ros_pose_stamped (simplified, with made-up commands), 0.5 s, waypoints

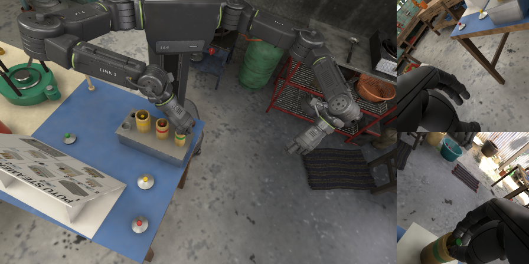R 490 -60 177, 0 0 -100, 65 76 -1, 9, tips 13 28 105, 20 50 106, 5 49 106, -9 35 48, -18 34 44. L 605 320 152, 0 0 -100, -42 91 0, 32, tips 13 -17 105, 20 -62 105, 5 -62 105, -8 -34 56, -18 -33 50. Base. Camera 869 -176 805, -48 23 -84, 22 97 14
right_pose: {position: {x: 0.4898, y: -0.0597, z: 0.1775}, orientation: {x: -0.345, y: -0.938, z: 0.003, w: 0.001}}
right_gripper: {position: 0.0087}
right_thumb: {thumb_x: 0.0125, thumb_y: 0.0281, thumb_z: 0.1048}
right_index: {index_x: 0.0203, index_y: 0.0495, index_z: 0.1056}
right_middle: {middle_x: 0.0050, middle_y: 0.0492, middle_z: 0.1056}
right_ring: {ring_x: -0.0087, ring_y: 0.0353, ring_z: 0.0484}
right_little: {little_x: -0.0183, little_y: 0.0341, little_z: 0.0440}
left_pose: {position: {x: 0.6046, y: 0.3199, z: 0.1524}, orientation: {x: -0.214, y: 0.977, z: 0.002, w: 0.001}}
left_gripper: {position: 0.0324}
left_thumb: {thumb_x: 0.0127, thumb_y: -0.0168, thumb_z: 0.1046}
left_index: {index_x: 0.0201, index_y: -0.0619, index_z: 0.1051}
left_middle: {middle_x: 0.0053, middle_y: -0.0617, middle_z: 0.1047}
left_ring: {ring_x: -0.0083, ring_y: -0.0340, ring_z: 0.0556}
left_little: {little_x: -0.0177, little_y: -0.0332, little_z: 0.0499}
base: {forward: 0.0000, left: 0.0000, turn_left: 0.000}

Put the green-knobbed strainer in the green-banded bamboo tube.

right_pose: {position: {x: 0.4900, y: -0.0599, z: 0.1768}, orientation: {x: -0.345, y: -0.938, z: 0.003, w: 0.001}}
right_gripper: {position: 0.0190}
right_thumb: {thumb_x: 0.0135, thumb_y: 0.0238, thumb_z: 0.1047}
right_index: {index_x: 0.0202, index_y: 0.0550, index_z: 0.1054}
right_middle: {middle_x: 0.0050, middle_y: 0.0542, middle_z: 0.1055}
right_ring: {ring_x: -0.0084, ring_y: 0.0351, ring_z: 0.0489}
right_little: {little_x: -0.0177, little_y: 0.0341, little_z: 0.0444}
left_pose: {position: {x: 0.6050, y: 0.3200, z: 0.1521}, orientation: {x: -0.213, y: 0.977, z: 0.002, w: 0.000}}
left_gripper: {position: 0.0321}
left_thumb: {thumb_x: 0.0128, thumb_y: -0.0169, thumb_z: 0.1046}
left_index: {index_x: 0.0201, index_y: -0.0622, index_z: 0.1051}
left_middle: {middle_x: 0.0054, middle_y: -0.0616, middle_z: 0.1047}
left_ring: {ring_x: -0.0084, ring_y: -0.0337, ring_z: 0.0556}
left_little: {little_x: -0.0179, little_y: -0.0332, little_z: 0.0496}
base: {forward: 0.0000, left: 0.0001, turn_left: 0.000}
